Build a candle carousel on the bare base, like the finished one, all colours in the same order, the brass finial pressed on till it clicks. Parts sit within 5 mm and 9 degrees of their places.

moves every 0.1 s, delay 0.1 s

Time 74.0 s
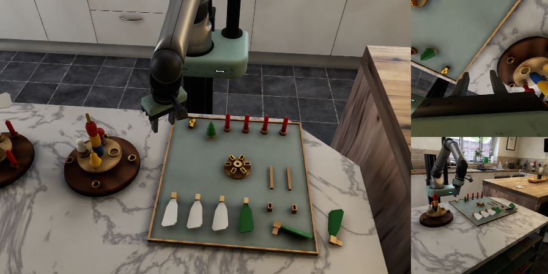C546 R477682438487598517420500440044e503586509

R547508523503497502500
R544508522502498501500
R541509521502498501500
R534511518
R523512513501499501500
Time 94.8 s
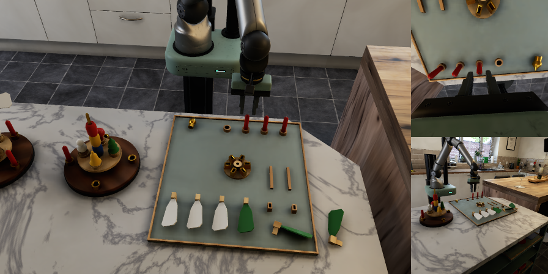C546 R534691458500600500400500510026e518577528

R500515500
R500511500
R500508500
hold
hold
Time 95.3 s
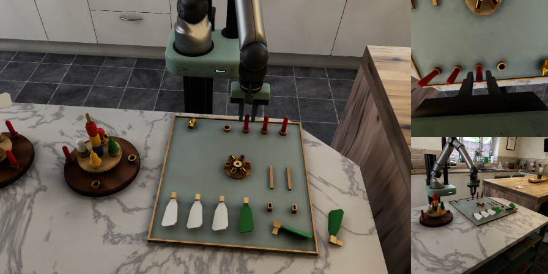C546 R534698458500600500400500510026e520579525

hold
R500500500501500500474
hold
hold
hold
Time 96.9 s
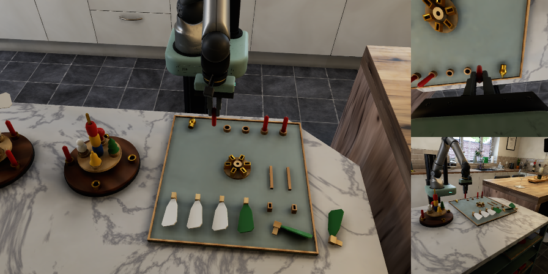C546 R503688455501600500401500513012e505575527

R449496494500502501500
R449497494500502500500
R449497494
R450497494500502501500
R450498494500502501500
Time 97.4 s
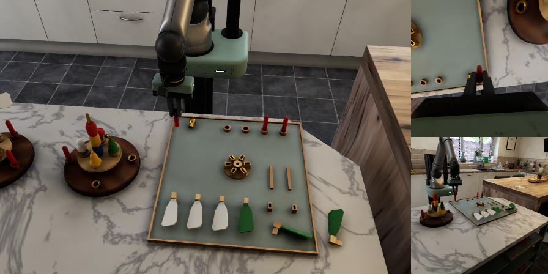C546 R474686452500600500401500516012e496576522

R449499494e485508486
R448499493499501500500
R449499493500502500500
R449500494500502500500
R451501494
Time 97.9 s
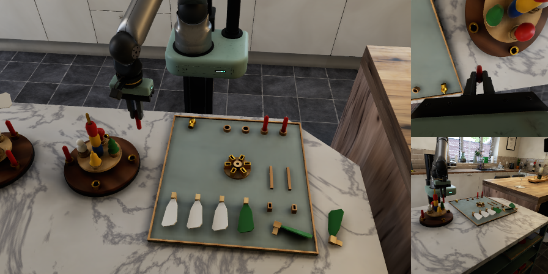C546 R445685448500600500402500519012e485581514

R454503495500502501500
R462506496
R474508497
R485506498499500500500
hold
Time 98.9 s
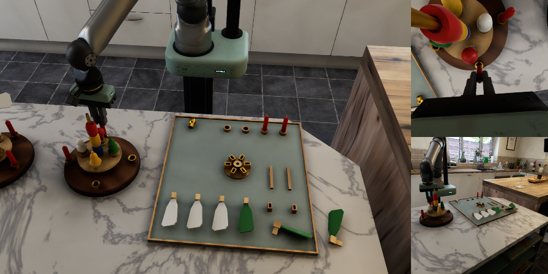C546 R424688446500600500402500521012e475588507

R501505498501500500500
R501505500
R500505500
R500506500
R500507500
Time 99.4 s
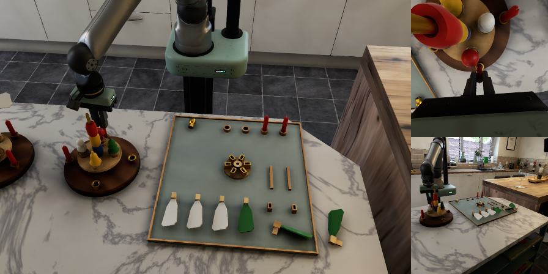C546 R425691445500600501402500521012e475589506

R500507500
R500506500
R500506500
R500505500
hold
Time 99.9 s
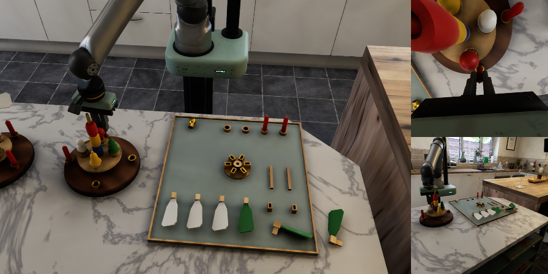C546 R425695445500600501402500521012e475590505

hold
R500502500500500500514
hold
hold
hold
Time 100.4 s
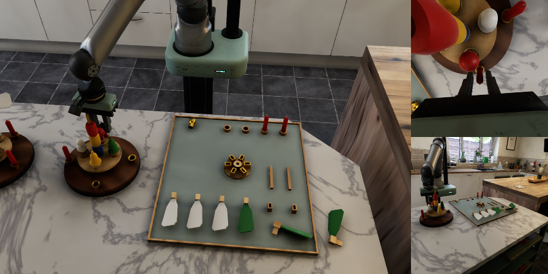C546 R425695445500600501402500521026e475590504

R499495500
R500487500
R501479500
R504474501
R511475501
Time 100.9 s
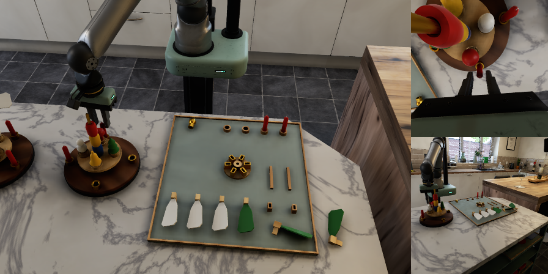C546 R425687445500600501402500521026e476587508

R521480502500501500500e516488511
R532486503499502500500e521486514
R543489504498502500500
R549492505
R551495505499501501500
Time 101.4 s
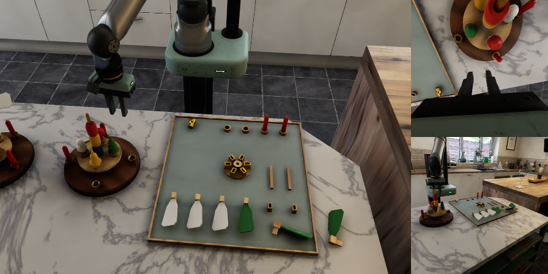C546 R445679447500600499403500524026e487579517

R551498504498502501500
R551498505498502500500
R551499505
R552501505499501500500
R552502505498502500500
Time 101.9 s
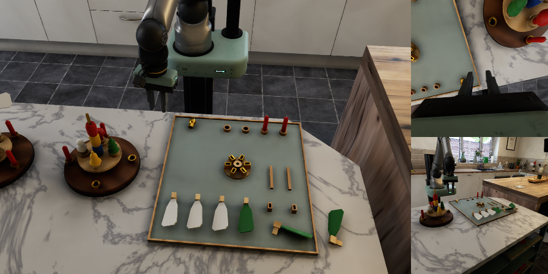C546 R473678450498600496404499527026e497574527

R551501505498502500500
R551502505498502500500
R552502504
R552502505498501500500e519499508
R551503505498502501500e520500508
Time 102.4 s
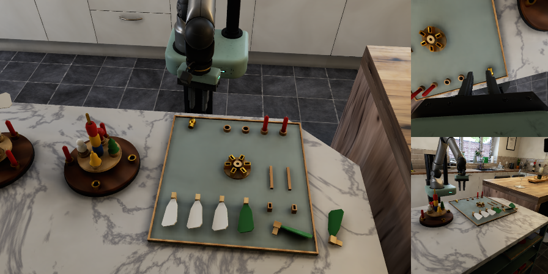C546 R502679452498600492405500530026e506572533

R551503505
R551503504498501500500
R551504505498502500500
R551505506498502500500
R549507504
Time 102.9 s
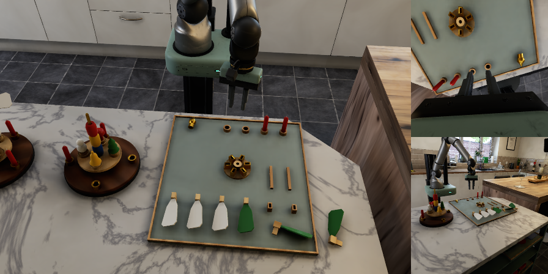C546 R531681455496599489406500533026e516573535

R546508504498501500500
R538509504
R526510503499501500500
R514508501
R506503500500500500500
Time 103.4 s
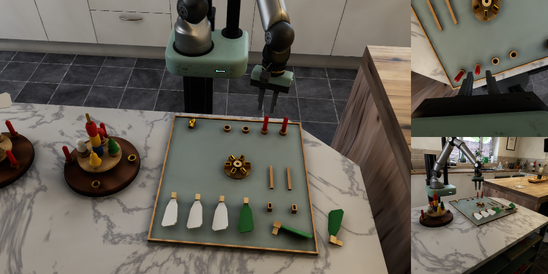C546 R549686457495599487406500535026e525577535

hold
hold
R500505500
R500510500
R499515500
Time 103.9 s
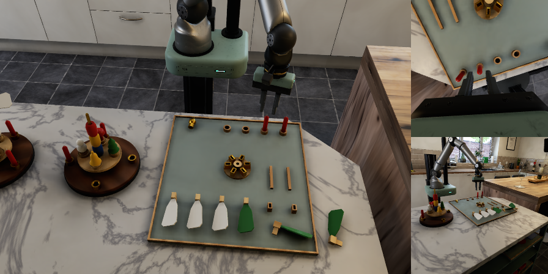C546 R549689457495599487406500535026e526578534

R499517500
R500517500
R500516501
R500512500
R500508500
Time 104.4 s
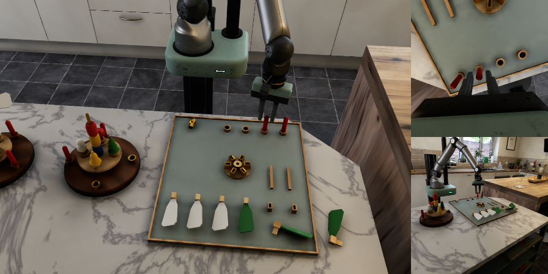C546 R549697457495599487406500535026e529581530

R500504500
hold
hold
R500500500500500500474
hold
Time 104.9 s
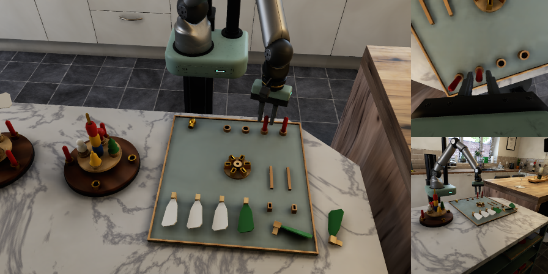C546 R549698457495599487406500535013e529581530

hold
hold
R500496500
R500488500
R495484496
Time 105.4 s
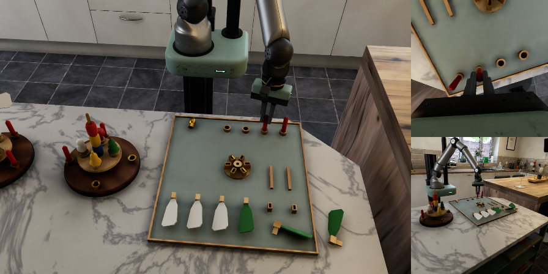C546 R549696457495599487406500535012e528580531

R486485491
R475488484
R464491478500501500500
R458493474500502500500e488502487
R456494472500502500500
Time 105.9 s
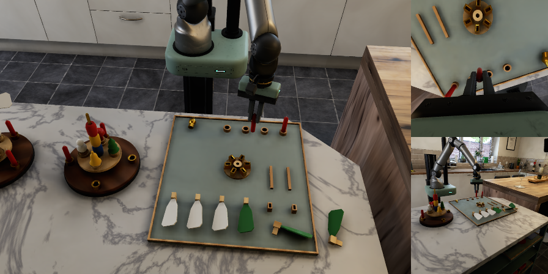C546 R533689447495599487407500536012e522579527

R456496472
R456497472500501500500
R456498473500502500500
R456498474
R455497475499501500500
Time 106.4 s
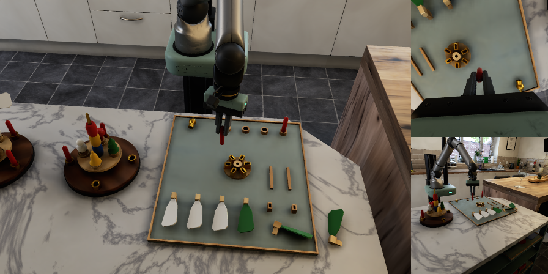C546 R509688432495599488408500539012e513582517

R454497476499502500500
R453498476
R453498477500501501500
R453497479500501501500
R453497480500502500500
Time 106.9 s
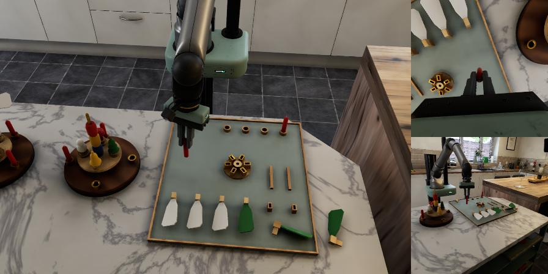C546 R483686419494599488409500541012e502588506

R452498481
R452498482499501500500
R451498483499501500500
R450498483500502500500
R450498483
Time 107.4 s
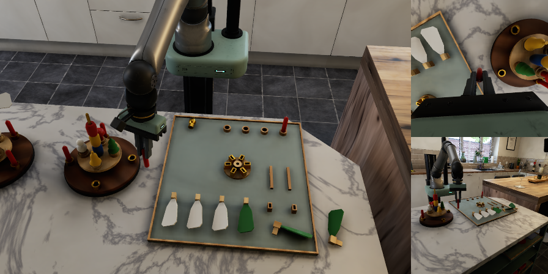C546 R455685409494599488410500544012e488597497

R451499484500501501500
R453502485499502500500
R456505486
R463507489500501500500
R474509492
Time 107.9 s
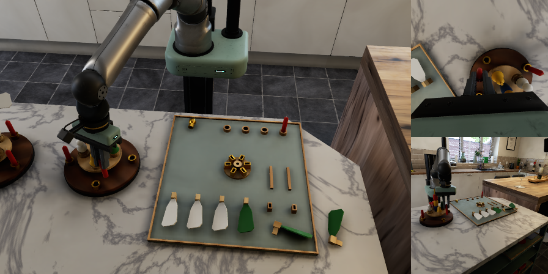C546 R430686402494599488411501546012e472611489

R486508495
R495503498
hold
R500500500
hold
R500502500
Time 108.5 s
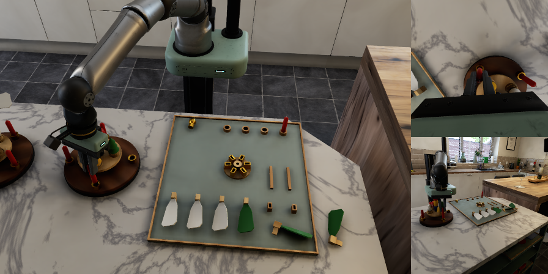C546 R426688400494599488411500546012e469614487

R500506501500500501500
R500508501501500501500
R500508500
R500508500
R500507500
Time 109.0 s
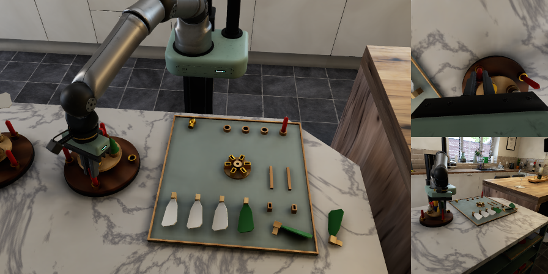C546 R426692400493599489411499546012e470616487

R500507500e504504497
R500507500
R500505500
hold
hold
R500501500500500500514
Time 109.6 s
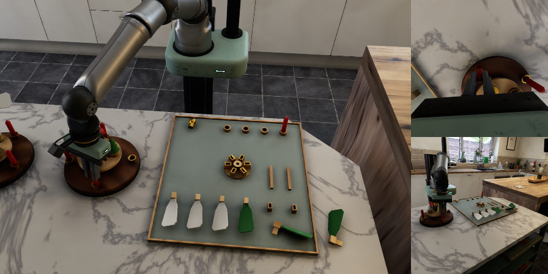C546 R426695400493599489411499546012e471617486

hold
hold
hold
R500496500
R500488500
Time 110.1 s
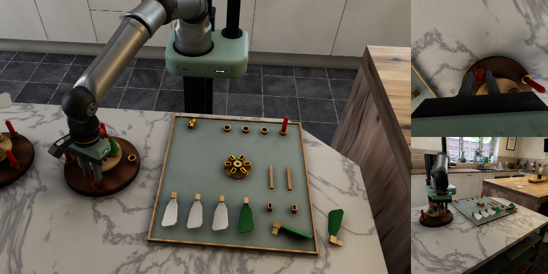C546 R426695400493599489411499546026e471617486

R501481500
R502478501
R510480504
R522485509500499500500
R534490513501497500500
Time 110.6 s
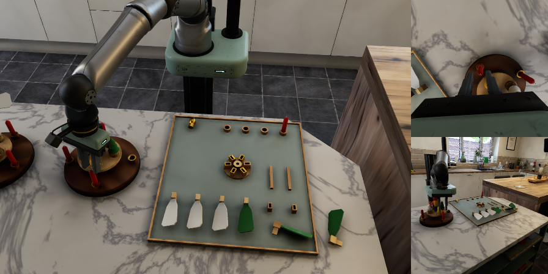C546 R430685402493599488411499546026e474609489

R542493517501496499500
R547495519501496499500
R548496519502496500500
R548498519502496500500
R547499519502497499500
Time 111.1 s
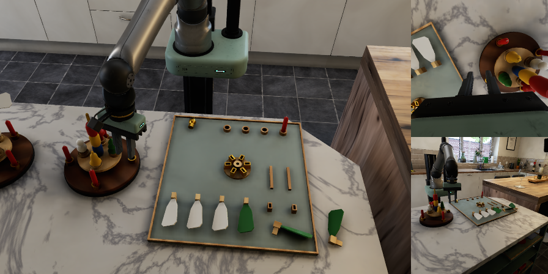C546 R454682411495599490408499539026e489594499

R547499520502497499500
R547500519501496499500
R548499519501496499500
R547499519502496499500
R547500519502496499500
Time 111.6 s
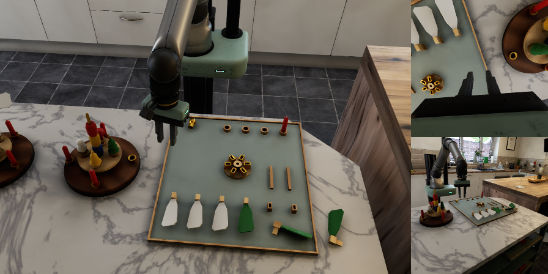C546 R481681422497600492405500532026e500586509

R548501519502496499500
R548500519501496500500
R547500519501496500500
R547500520502496499500e518495514
R547501519502496499500
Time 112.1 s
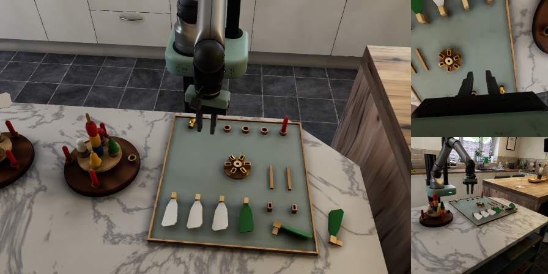C546 R507682433498600494403500525026e510581517

R548501519502496500500
R547501520502496500500
R547501519501496499500
R548501519501496499500
R548502520502496500500
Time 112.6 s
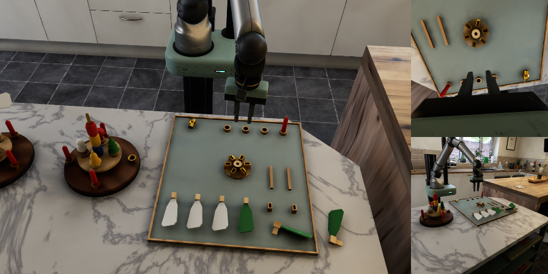C546 R534682444499600497402500517026e518580523

R547503519502496500500
R545504518501496499500
R542506517501497499500
R535508514501497499500
R525509510
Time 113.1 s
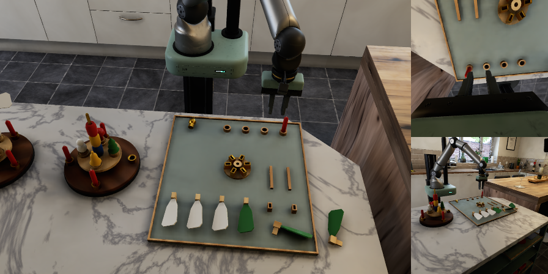C546 R559685454500600500401500510026e526582526

R514507506
hold
hold
hold
R500504500
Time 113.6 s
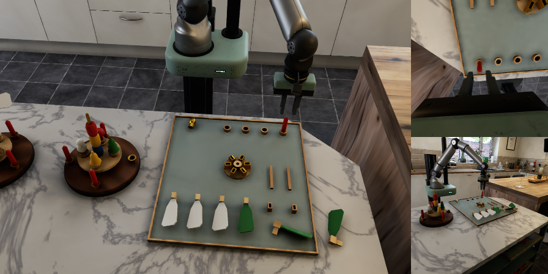C546 R564687456500600500400500509026e528583526

R500509500501500501500
R500514500
R500516500
R500517500
R500515500
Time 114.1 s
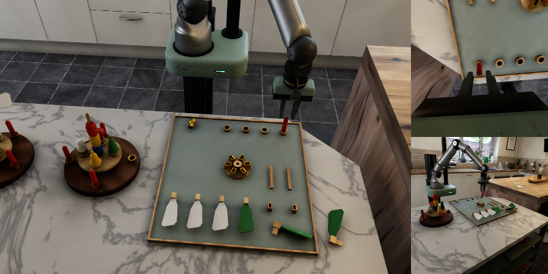C546 R564693456499600501400499510026e530586523

R500511500
R499507500
R500504500
hold
hold
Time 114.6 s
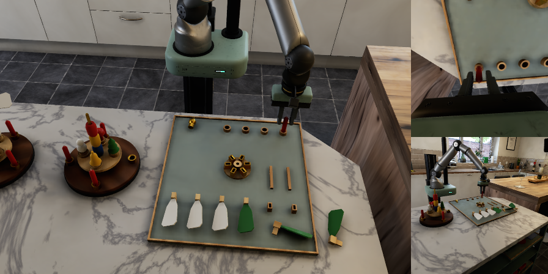C546 R564698456499600501400499510026e531587522

hold
R500500499500500500474
hold
hold
hold
R499496500
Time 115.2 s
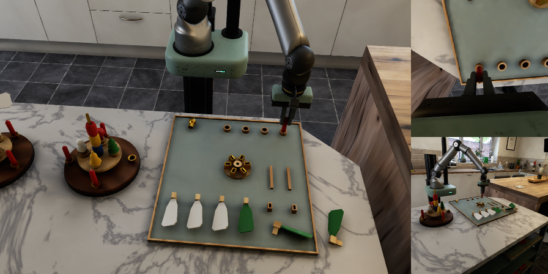C546 R564698456500600501400499509012e531587522

R499489500
R494484499
R485484496500499500500
R473487492
R462489488500499500500e484492500
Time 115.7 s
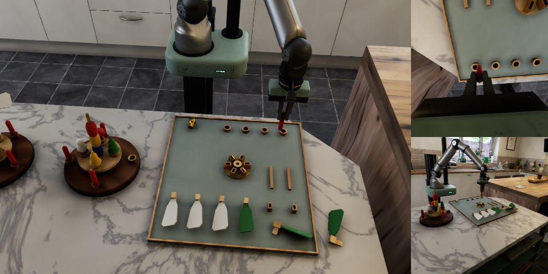C546 R557691454500600500400500509012e526583523

R455491486500498500500e483493499
R452493486500498500500
R451494486500498500500
R451495486
R452496486500499501500
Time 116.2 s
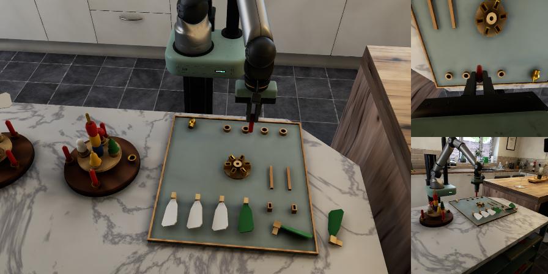C546 R531687446500600500400500505012e515580521

R452496485500498501500
R451496485500498500500
R451497486500498500500
R451497486
R452497486500499500500
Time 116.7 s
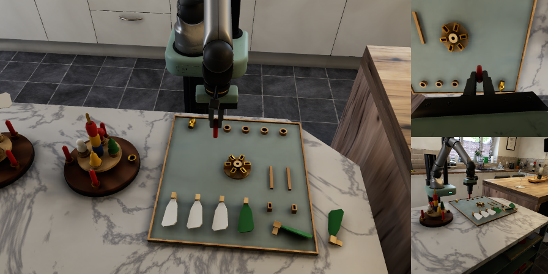C546 R504685438500600500400500502012e505581516

R451497486500498500500
R451498487
R451498487499499500500
R451499487499498500500
R451500487500498500500
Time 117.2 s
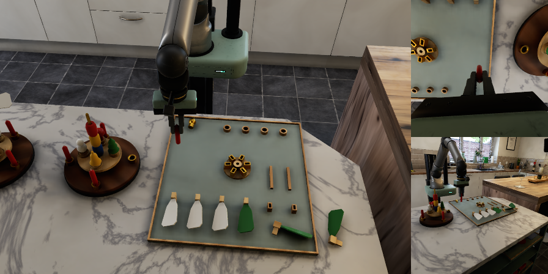C546 R476684431500600500400500498012e494584510

R451501488500498501500
R453503488
R456505489500499500500e482515484
R464508491
R476511494500499500500
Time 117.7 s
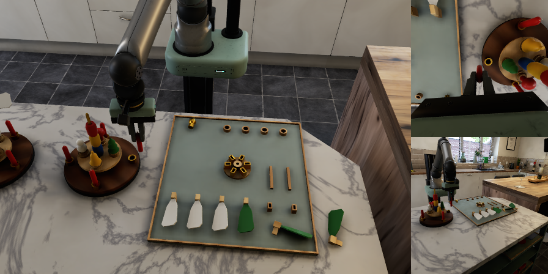C546 R451686425500600500400500496012e483592502

R487509497
hold
hold
hold
hold
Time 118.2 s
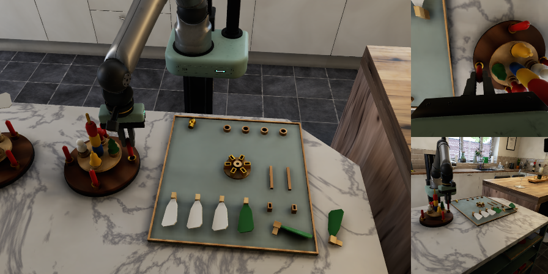C546 R448688424500600500400500495012e481594500

hold
R500503500
R500507500
R500509500
R500509500500500501500
R500508500
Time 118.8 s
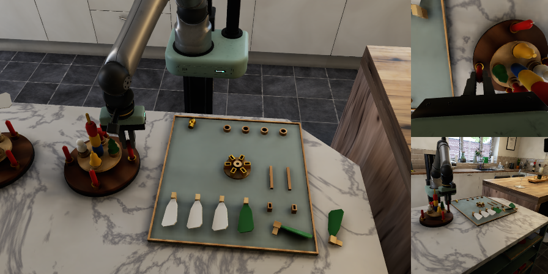C546 R448691424500600500400500495012e481595499

R500507500
R500506500
R500505500
R500503500
hold
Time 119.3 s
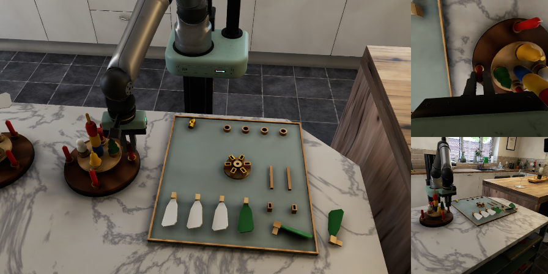C546 R448695424499600500400499495012e481596498

hold
R500501500500500500510
hold
hold
hold
R500495500
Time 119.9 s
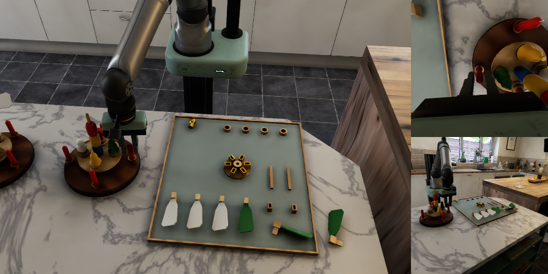C546 R448695424499600500400499495022e481596498

R500486500
R501478500
R503473500
R509474499
R517479499
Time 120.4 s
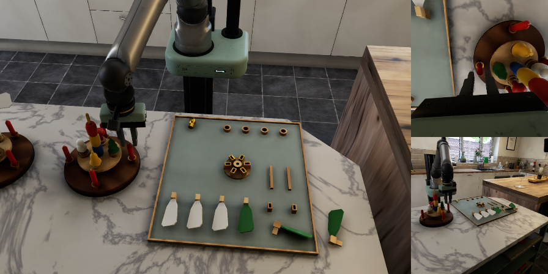C546 R449684424499600500400499495022e482591502

R528487498
R540494498
R549501497
R552507496500501499500
R552511497
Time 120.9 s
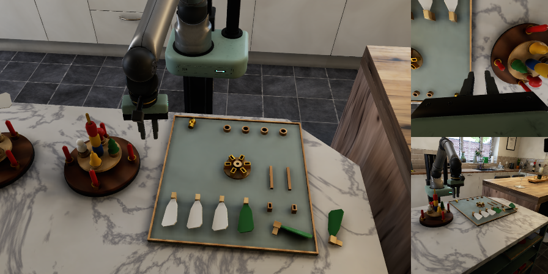C546 R470680423499600500400499495022e492589504

R552514497
R552515497e526506497
R551516497
R551517497500501500500
R550517497
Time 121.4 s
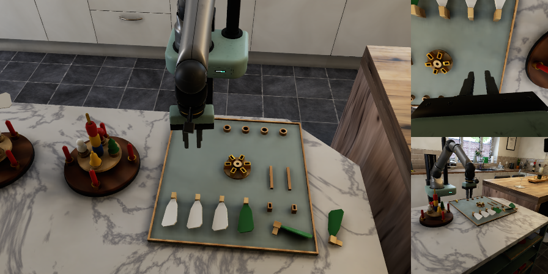C546 R498689421500600500400500496022e505592502

R549518497
R546519497
R538518498
R526515499
R514510500
